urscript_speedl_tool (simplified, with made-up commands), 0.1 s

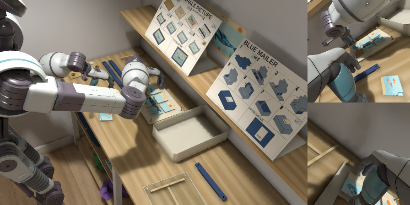R 65 1286 1526, 11 99 -5, 86 -7 50, 77, tips 22 9 153, 34 107 155, 9 107 155. L -229 1205 1370, 0 100 0, -86 0 -51, 82, tips 21 -7 153, 33 -109 154, 9 -109 154. Base. Camera 1342, 4 68 73, 100 -5 0

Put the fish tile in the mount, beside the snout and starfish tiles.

right: speedl(in_tool([-0.008, 0.007, -0.086, 0.00, 0.00, 0.00]), a=5)
right: rq_move(89)
right: set_thumb([0.000, 0.000, 0.000])
right: set_index([0.000, 0.000, 0.000])
right: set_middle([0.000, 0.000, 0.000])
left: speedl(in_tool([0.000, 0.000, 0.000, 0.00, 0.00, 0.00]), a=5)
left: rq_move(78)
left: set_thumb([0.000, 0.000, 0.000])
left: set_index([0.000, 0.000, 0.000])
left: set_middle([0.000, 0.000, 0.000])
set_base([0.000, 0.000, 0.00])
